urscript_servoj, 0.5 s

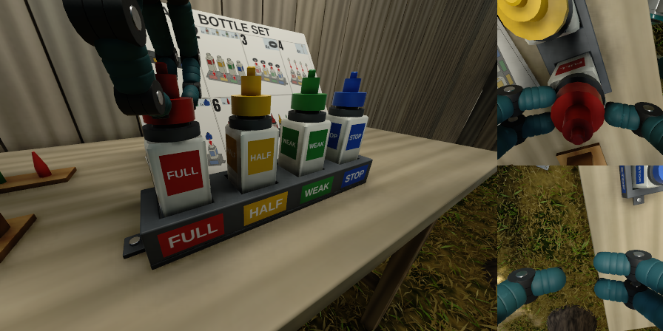R joints 107 91 -40 125 122 -110 49, 358 -260 254, 1 1 -100, 94 34 1, 20, tips 0 -19 129, 12 18 131, -12 18 131. L joints 126 57 -79 131 -74 82 -73, 339 63 124, -1 -1 -100, -99 -11 1, 35, tips 0 26 130, 12 -26 131, -12 -26 131. Torso joints 388. Base. Head 0 25. Camera 188 0 146, 91 0 -42, 0 -100 0
servoj([1.8603, 1.5802, -0.7035, 2.1852, 2.1232, -1.9125, 0.8589]) # right
rq_move(214) # right
set_thumb([0.000, -0.019, 0.129]) # right
set_index([0.012, 0.018, 0.131]) # right
set_middle([-0.012, 0.018, 0.131]) # right
servoj([2.1985, 0.9936, -1.3791, 2.2849, -1.2932, 1.4320, -1.2726]) # left
rq_move(184) # left
set_thumb([0.000, 0.026, 0.130]) # left
set_index([0.012, -0.026, 0.131]) # left
set_middle([-0.012, -0.026, 0.131]) # left
set_torso([0.388])
set_base([0.000, 0.000, 0.0000])
set_head([-0.0007, 0.4285])

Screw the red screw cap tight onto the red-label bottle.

set_thumb([0.000, -0.019, 0.130]) # right
servoj([2.1954, 0.9925, -1.3799, 2.2858, -1.2983, 1.4312, -1.2802]) # left
rq_move(220) # left
set_thumb([0.000, 0.006, 0.118]) # left
set_index([0.012, -0.006, 0.122]) # left
set_middle([-0.012, -0.007, 0.122]) # left
